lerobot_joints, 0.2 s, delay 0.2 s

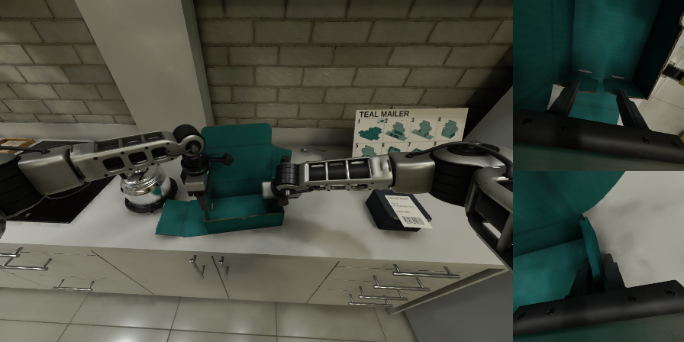R joints 80 25 -107 94 -129 62 79, 513 -67 857, 45 4 -89, 9 -100 0, 22. L joints 78 37 -88 92 -101 84 -29, 474 158 905, 1 0 -100, -100 -9 -1, 62. Torso joints 443. Base. Head 0 41. Camera 123 0 1324, 75 0 -66, 0 -100 0
{"right_j1.pos": 80.2, "right_j2.pos": 24.6, "right_j3.pos": -106.7, "right_j4.pos": 94.5, "right_j5.pos": -129.2, "right_j6.pos": 62.4, "right_j7.pos": 79.4, "right_grip.pos": 20, "left_j1.pos": 77.6, "left_j2.pos": 36.8, "left_j3.pos": -88.3, "left_j4.pos": 92.3, "left_j5.pos": -100.8, "left_j6.pos": 84.4, "left_j7.pos": -29.0, "left_grip.pos": 56, "t1.pos": 443.0, "forward.pos": 0.0, "left.pos": 0.0, "turn_left.pos": 0.0, "pan.pos": 0.0, "tilt.pos": 41.3}

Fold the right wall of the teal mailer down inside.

{"right_j1.pos": 80.0, "right_j2.pos": 24.8, "right_j3.pos": -106.9, "right_j4.pos": 94.1, "right_j5.pos": -129.1, "right_j6.pos": 61.3, "right_j7.pos": 77.7, "right_grip.pos": 20, "left_j1.pos": 76.9, "left_j2.pos": 36.6, "left_j3.pos": -88.7, "left_j4.pos": 91.7, "left_j5.pos": -100.7, "left_j6.pos": 83.9, "left_j7.pos": -29.4, "left_grip.pos": 57, "t1.pos": 442.5, "forward.pos": -0.2, "left.pos": 0.0, "turn_left.pos": 0.0, "pan.pos": 0.0, "tilt.pos": 41.3}
